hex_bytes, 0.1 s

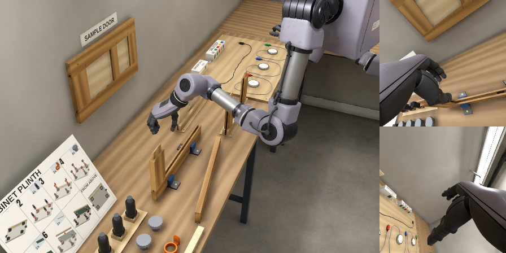R 407 786 1680, -2 57 82, -63 -64 43, 96, tips 15 -12 123, 26 105 124, 5 106 125, -16 106 122, -40 102 103. L -85 896 1197, 3 100 0, 99 -3 -16, 40, tips 15 -19 125, 23 -75 126, 5 -75 125, -13 -74 121, -34 -75 109. Base. Camera 2010, 0 60 80, 100 -1 0

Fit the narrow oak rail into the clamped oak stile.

8008008008008008000008008008008008008008008008008008008008008008008217FC82D8008057DB955800800800800800800800800800800800800800800800800800800
